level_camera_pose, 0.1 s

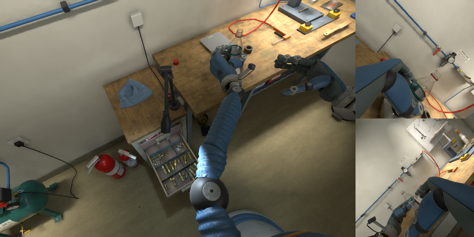R 434 563 528, -98 14 17, 15 -11 98, 154, tips 26 -17 196, 37 167 198, 7 168 200, -22 168 194. L 254 602 735, 57 22 79, 81 1 -58, 74, tips 27 -22 198, 37 -122 200, 7 -121 200, -22 -120 193. Camera 1599, -5 87 50, 100 6 0
R608641382402514517515489598154t500500500i500500500m500500500r500500500 L564651434557522579581501442074t500500500i500500500m500500500r500500500

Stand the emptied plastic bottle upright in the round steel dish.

L560649429557522579581501441106t499515500i500481500m500480500r500480501
